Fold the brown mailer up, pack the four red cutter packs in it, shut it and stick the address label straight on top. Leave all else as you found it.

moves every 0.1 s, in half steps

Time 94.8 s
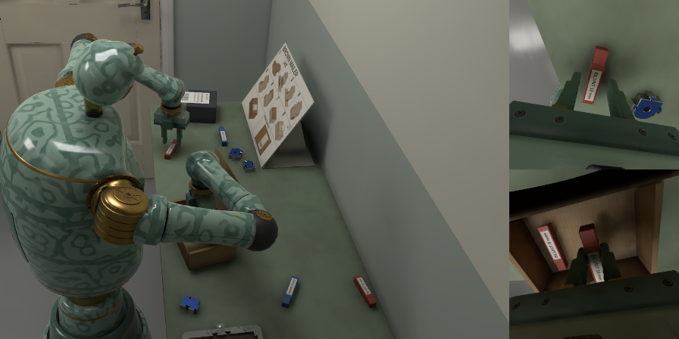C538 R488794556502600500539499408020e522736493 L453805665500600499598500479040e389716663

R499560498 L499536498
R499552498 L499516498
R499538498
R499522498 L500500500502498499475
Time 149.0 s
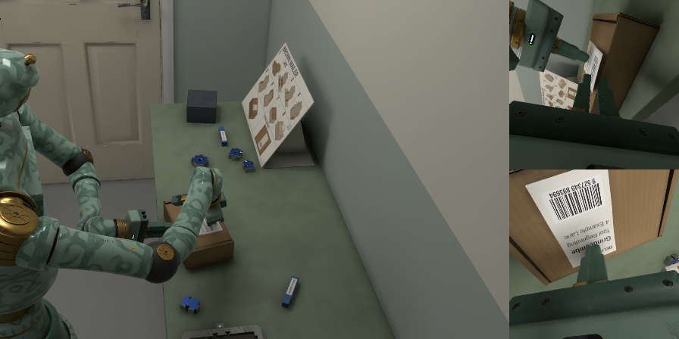C538 R494791560507594533463472588000e468742472 L466791547589526537476597490012e392773594

R506488503477498499500 L476544481486498530500e487514484
R509488504468498499534 L495558487486500533500e501502488
R509496504468498499500 L512540498491500521500
R508502502474498498500 L522514507
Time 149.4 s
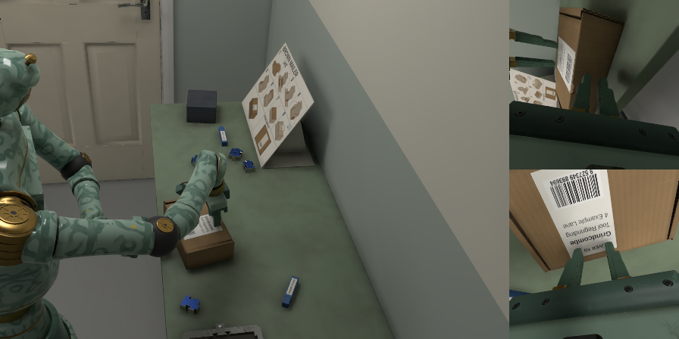C538 R496790561507599512461492592034e467735485 L466800545583544535460590483012e391775591

R503508501486500499500 L524500510
R500510500 L518498509
R500514500 L509498504
R499514498
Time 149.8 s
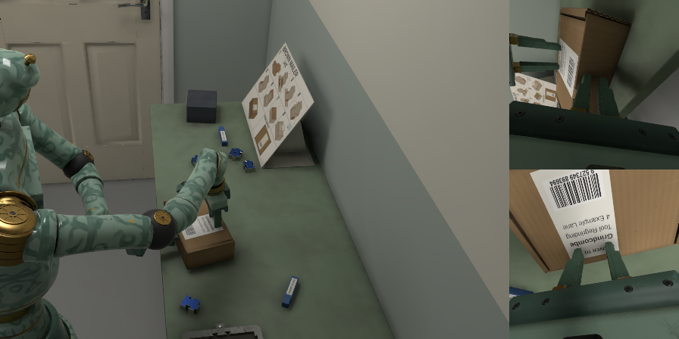C538 R496792561508599508461496592034e465734490 L469799547583544535460590483012e393773592

R485514492 L503500501
R470514486
R461516482
R458516481
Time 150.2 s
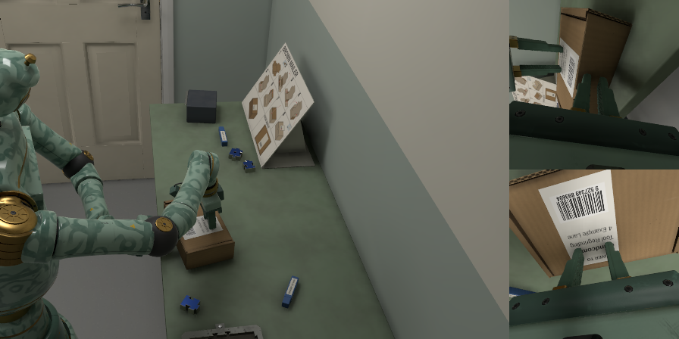C538 R492792559511599508460497592034e466736486 L469799546583544535460590483011e393773592

R457516482
R457514482
R457514482
R457514482
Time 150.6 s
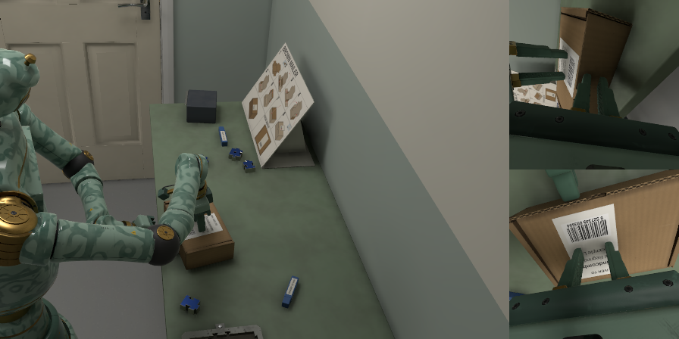C538 R484792556511599508460497592034e468737481 L469799546583544535460590483011e393773592

R457514482
R457514482
R457514482
R459514483
